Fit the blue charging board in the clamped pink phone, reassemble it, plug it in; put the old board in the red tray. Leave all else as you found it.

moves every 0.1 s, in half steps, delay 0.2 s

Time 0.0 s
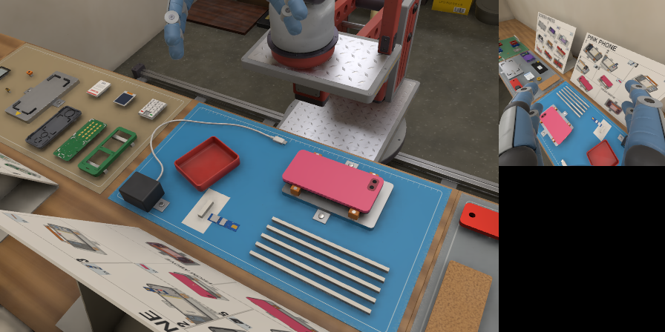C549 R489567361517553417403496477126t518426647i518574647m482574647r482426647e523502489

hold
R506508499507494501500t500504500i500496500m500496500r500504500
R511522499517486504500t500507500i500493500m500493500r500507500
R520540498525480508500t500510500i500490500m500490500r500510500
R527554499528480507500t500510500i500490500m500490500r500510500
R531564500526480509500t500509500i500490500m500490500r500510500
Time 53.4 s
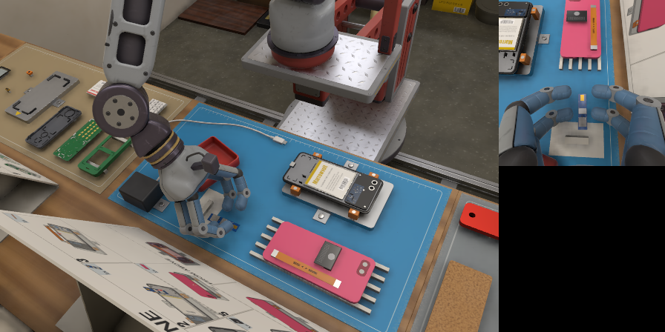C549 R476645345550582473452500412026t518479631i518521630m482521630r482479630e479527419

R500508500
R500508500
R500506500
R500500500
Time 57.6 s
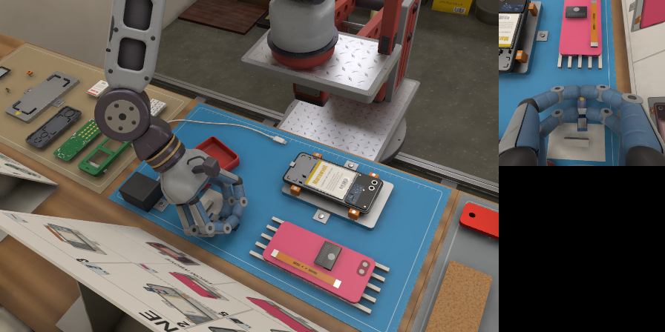C549 R476647345550582473452500412000t518492630i518505630m482513631r482487631e478528418

hold
hold
hold
R500476500
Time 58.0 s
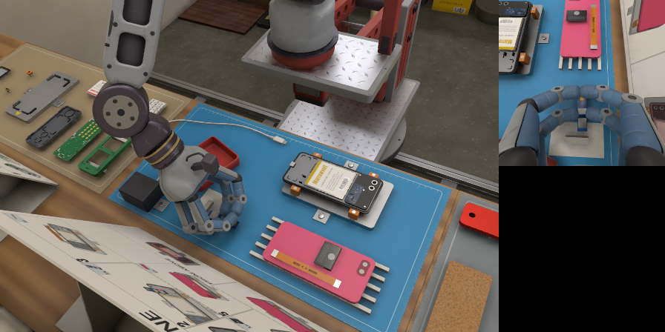C549 R476645345550582473452500412000t518492630i518505630m482513631r482487631e479527419

R500456500500502500500
R500460500500514500500
R502482501500528500500
R505490504500536500500
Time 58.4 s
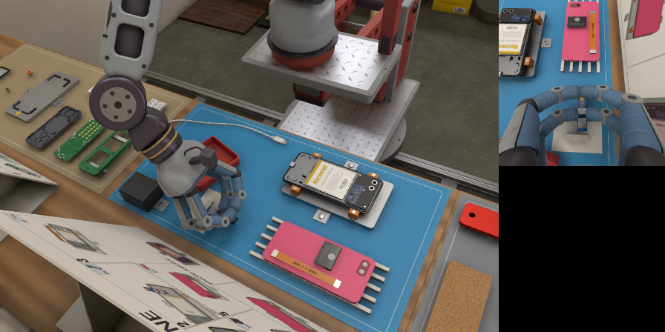C549 R476641345550582472452500412000t518492630i518505630m482513631r482487631e480525421

R506490505500536500500
R509492505500536500500
R512496505500536500500
R513500506502536501500
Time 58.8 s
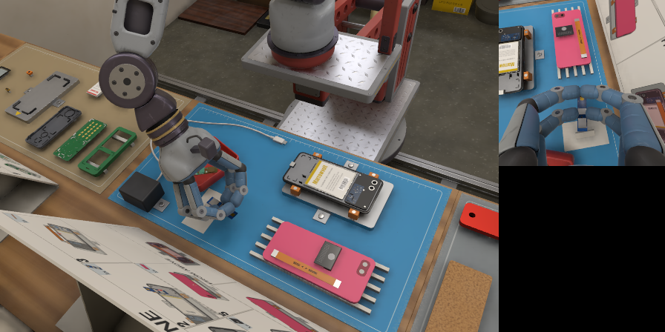C549 R476637345543582462434500425000t518492630i518505630m482513631r482487631e484520426

R512504507502536501500
R511506506500536500500
R506508502500538500500
R504508501500538500500
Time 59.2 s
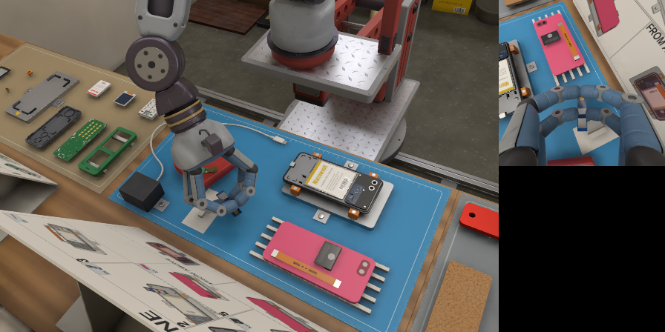C549 R479637346532582453417500445000t518492630i518505630m482513631r482487631e489516431

R504510501500534500500
R500520503499522502500
R500530503
R500532500
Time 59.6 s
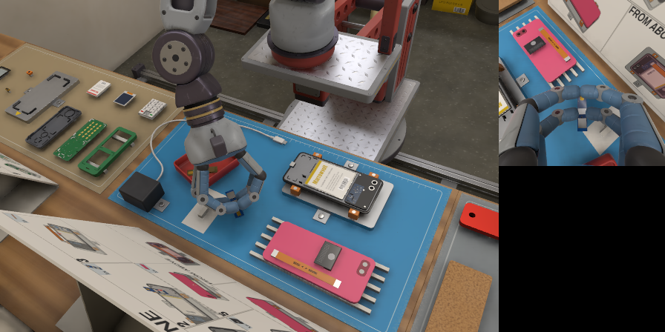C549 R479639347519582446405500468000t518492630i518505630m482513631r482487631e493514433

R500526500
R500514500
R500504500
R500500500
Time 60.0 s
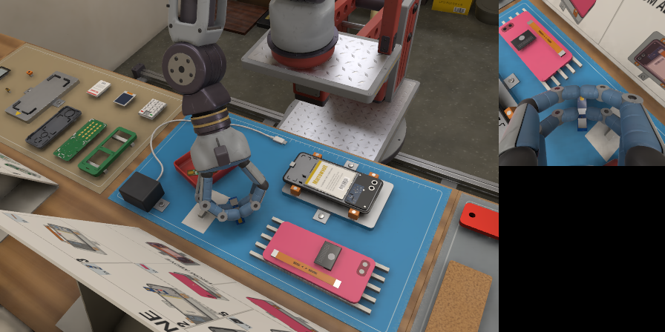C549 R479645347516582445404500472000t518492630i518505630m482513631r482487631e492516429

hold
hold
R500504500
R500508500
R500510500
